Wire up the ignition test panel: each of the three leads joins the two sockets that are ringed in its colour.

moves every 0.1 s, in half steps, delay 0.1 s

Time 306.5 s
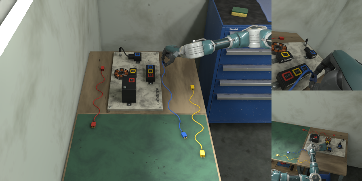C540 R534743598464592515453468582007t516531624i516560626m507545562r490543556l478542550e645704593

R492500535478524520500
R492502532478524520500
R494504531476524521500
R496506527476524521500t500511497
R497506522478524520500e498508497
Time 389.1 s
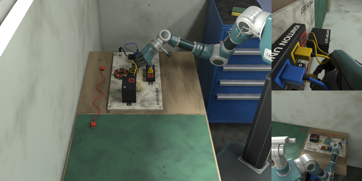C540 R496756604418557498495489401005t513532625i516560626m507545562r490543555l478542550e612747617

R503508499497500501500
R501508503494500498500
R501510503492500498500
R501514503492500498500t504520494i504478492r500500501l501499501
R501518504492500500500t505523492i505475490
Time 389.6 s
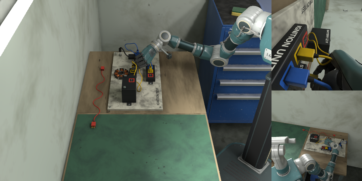C540 R496757604418557496494486401005t512532624i515560626m507545562r490543555l478542550e612747616

R501520504492500498500t506526490i505472488
R499520504492500498500t507528489i506469486
Rt508531487i507466484
Rt508532487i507465483
hold
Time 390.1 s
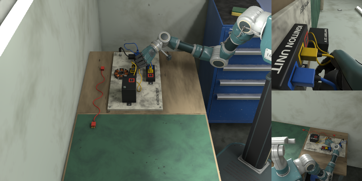C540 R496758605418556492495479402004t510534624i515561627m507545562r490543556l478542551e611748615

hold
hold
R501512498511498499500t508528489i506467485m500500501
R501508498519496500500t507514495i503481493m499500504r500498504l500499501
R501504498523494499500t506498500i501498498m499499509r500497508l501498506
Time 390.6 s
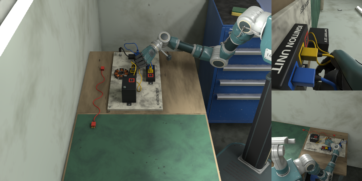C540 R496758605418556493495481402003t509535624i515562627m507545562r490543556l478542551e611748615

R501502498523494499500t505493501i500504499m500499506r500498506l501498505
R501500496521494498500t505492500i500504498m500500503
R501496496517494499500t503493500i499504499m500500502r500500502l500500502
R503494497510496501500t501497500i500502499r500500502l500500502
R503494497t499500500i500501500m500500502r500500502
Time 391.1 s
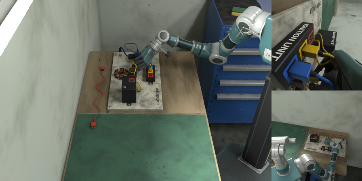C540 R495758605419558499500499400013t516527624i515566625m506544570r490540563l479539556e610745620

R501490498501500496500t499501500m500500502r500500502l500500502
R496484499499500489500i500499501m500500502
R494478498498498479500m500500502
R494478498497496470500m500500502
R494480498496496465500
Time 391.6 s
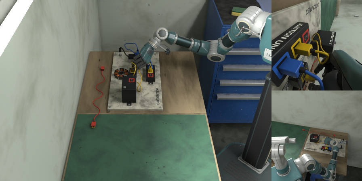C540 R495756604423564499501500400013t515527624i515567626m506544573r490540566l478539559e607742623

R496486499497496463500
R496490501495496463500
R496490501495496463500
R496492501495496463500
R497492501495498463500
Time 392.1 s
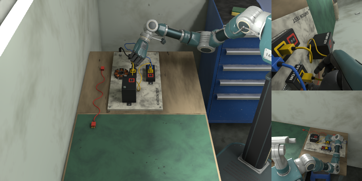C540 R494753604447584493504494400013t515527624i515566626m506544574r490540566l478539559e593732629

R497492501495498463500
R497494501495498463500
R496494501495498469500
R497496501496500478500
R502498501497500489500
